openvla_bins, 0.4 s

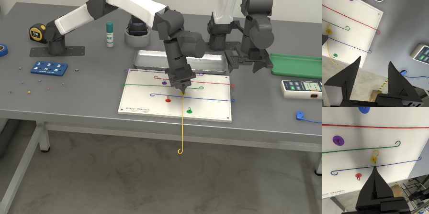R 70 -53 1545, 21 86 47, 97 -23 0, 0. L 255 -118 1511, -6 83 56, 99 -1 12, 75. Camera 1714, 3 -80 -60

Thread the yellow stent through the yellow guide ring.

128 127 128 128 129 128 0 128 128 128 128 128 128 255
